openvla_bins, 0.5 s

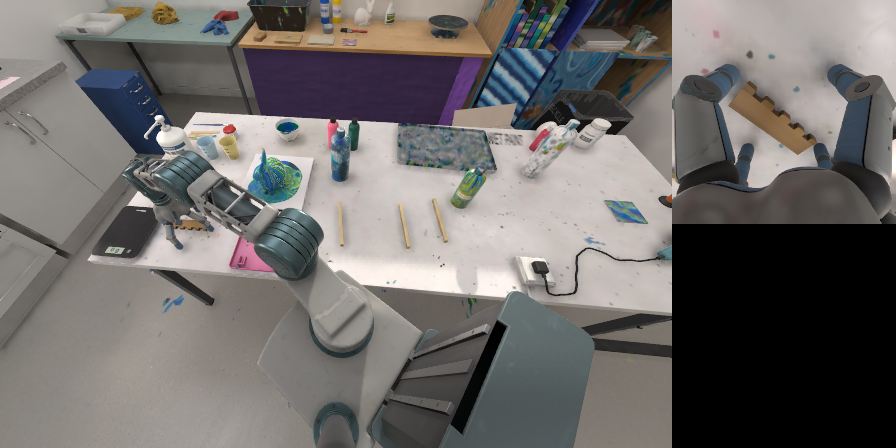R -557 10 911, 0 56 83, -100 -7 5, 146, tips 0 -83 157, 82 0 158, 0 82 157, -83 0 157. Base. Head -50 56. Camera 776, 0 -56 -83

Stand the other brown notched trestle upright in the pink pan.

127 128 127 128 128 128 179 128 135 128 121 128 128 128 121 128 135 128 128 128 128 128 128 128
